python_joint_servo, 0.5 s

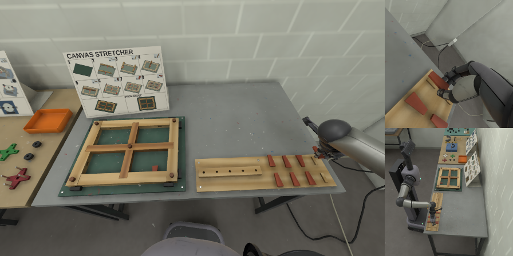R joints 144 77 22 108 -121 -84 111, 432 -444 67, 0 1 -100, 18 -98 -1, 16, tips 13 24 105, 21 52 106, 6 54 105, -8 36 47. Torso joints 775. Base. Head 7 53. Camera 125 -2 581, 59 7 -80, 11 -99 -1
arm.servo_j([2.507, 1.352, 0.382, 1.885, -2.109, -1.463, 1.932])
arm.gripper.move(0.016)
arm.move_thumb(0.013, 0.024, 0.105)
arm.move_index(0.021, 0.052, 0.106)
arm.move_middle(0.006, 0.054, 0.105)
arm.move_ring(-0.008, 0.036, 0.047)
torso.move(0.775)
base.move(0.000, 0.000, 0.000)
head.move(0.115, 0.930)

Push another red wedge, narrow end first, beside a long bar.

arm.servo_j([2.504, 1.347, 0.382, 1.886, -2.109, -1.468, 1.945])
arm.gripper.move(0.001)
arm.move_thumb(0.014, 0.034, 0.102)
arm.move_index(0.019, 0.047, 0.104)
arm.move_middle(0.005, 0.050, 0.104)
base.move(-0.025, 0.113, 0.171)
